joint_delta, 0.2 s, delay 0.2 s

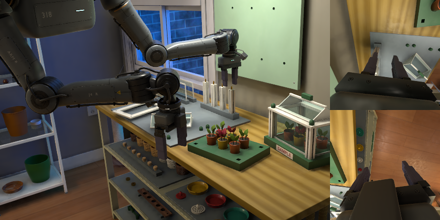R joints 16 -10 -30 79 -2 -98 34, 463 22 176, 0 0 -100, 0 -100 0, 94. L joints 12 22 44 74 39 -101 64, 324 682 202, 0 0 -100, -49 -87 0, 41. Torso joints 654. Base. Camera 1068 -785 643, -58 75 -32, 80 59 -7

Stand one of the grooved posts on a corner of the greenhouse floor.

R500500500499500500500500 L553544558378486566503500 B500500500
